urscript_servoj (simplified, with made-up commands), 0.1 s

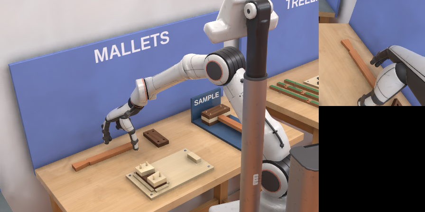R joints -30 30 92 15 28 -40, 642 400 69, 0 -1 -100, 70 71 -1, 119, tips 22 -4 177, 33 135 179, 9 137 178, -14 57 93, -31 56 85. Torso joints 478. Base. Camera -842 553 973, 87 -19 -45, -24 -97 -6
servoj([-0.5236, 0.5247, 1.6006, 0.2653, 0.4868, -0.6991])
rq_move(33)
set_thumb([0.022, -0.004, 0.177])
set_index([0.033, 0.135, 0.179])
set_middle([0.009, 0.137, 0.178])
set_ring([-0.014, 0.057, 0.093])
set_little([-0.031, 0.056, 0.085])
set_torso([0.478])
set_base([0.000, 0.000, 0.0000])

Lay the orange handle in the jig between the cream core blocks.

servoj([-0.5504, 0.5169, 1.5730, 0.1113, 0.4980, -0.4823])
rq_move(67)
set_thumb([0.022, 0.008, 0.177])
set_index([0.034, 0.129, 0.178])
set_middle([0.009, 0.125, 0.178])
set_ring([-0.015, 0.057, 0.094])
set_little([-0.029, 0.056, 0.085])
